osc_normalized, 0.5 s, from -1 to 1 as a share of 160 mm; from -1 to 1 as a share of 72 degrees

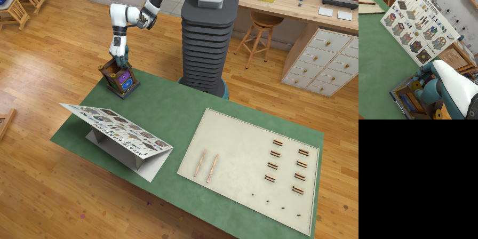R 499 -353 169, 0 1 -100, 100 -2 0, 11, tips 6 34 122, 25 61 125, 5 59 124, -10 41 57, -22 41 51. Base. Camera 1091 93 823, -45 -14 -88, -23 97 -4

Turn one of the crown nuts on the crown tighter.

[0.000, -0.009, -0.004, 0.000, -0.001, -0.120, 1.00, 0.013, 0.006, -0.005, -0.003, -0.005, -0.007, 0.000, 0.000, 0.000, -0.006, 0.007, -0.007, 0.000, 0.000, 0.000, 0.001, -0.001, -0.001]
